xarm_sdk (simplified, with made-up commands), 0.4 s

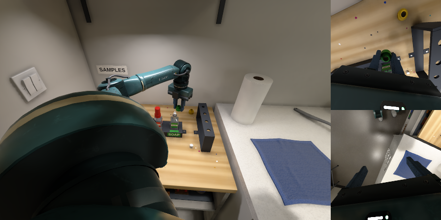R 401 -111 1240, 0 0 -100, 0 100 0, 110. L 430 555 974, 0 1 -100, 41 -91 -1, 29. Base. Head 60 38. Camera 72 75 1418, 40 68 -61, 87 -50 0
right.set_servo_cartesian([401.3, -111.3, 1239.6, 179.9, 0.0, 179.9])
right.set_gripper_position(850)
left.set_servo_cartesian([429.6, 554.6, 974.5, -179.4, -0.2, 24.2])
left.set_gripper_position(225)
base.move(0.0, 0.0, 0.0)
head.move(60.0, 37.7)

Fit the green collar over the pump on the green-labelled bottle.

right.set_servo_cartesian([401.6, -111.2, 1239.3, 179.9, 0.0, 179.9])
left.set_servo_cartesian([399.2, 526.4, 1020.3, -179.9, -0.2, 74.9])
left.set_gripper_position(199)
